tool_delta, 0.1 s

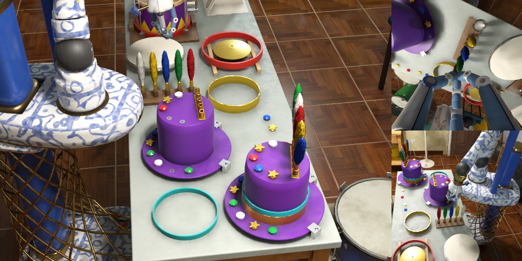R -120 991 1714, 16 98 -10, 3 9 100, 0, tips 0 -8 147, 7 4 146, -6 4 147. Base. Camera 1260, -1 64 77, 100 2 0

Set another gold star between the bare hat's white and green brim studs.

R492496506499500501500t500502498i499500499m503498497 B500500500
